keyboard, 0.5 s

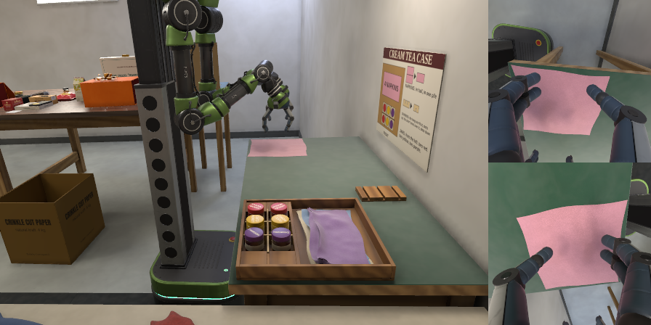R 130 379 1389, 0 100 -1, -99 0 14, 68, tips 0 -33 145, 12 53 147, -12 52 147. L 156 378 1598, 0 100 -1, 100 0 -6, 66, tips 0 34 146, 12 -49 147, -12 -49 147. Base. Camera 487, -2 35 93, 100 5 0

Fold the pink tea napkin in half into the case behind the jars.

R> a10 f29 s15 x21 thumb 0 1 0 index 0 -22 0 middle 0 -22 0 L> a15 f30 s16 x17 thumb 0 -5 0 index 0 11 0 middle 0 11 0
